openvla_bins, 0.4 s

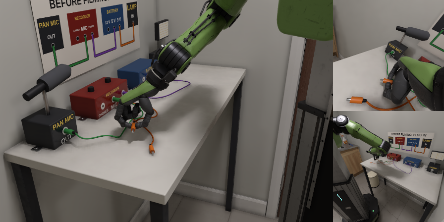R -91 50 832, -4 97 25, -99 -6 9, 1, tips 18 34 106, 19 57 108, 7 45 63, -10 43 57. Base. Camera 419, -2 -91 -41

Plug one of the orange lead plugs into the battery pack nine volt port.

128 128 128 128 128 129 1 128 128 128 128 128 128 128 128 128 128 128 128 128 128 112
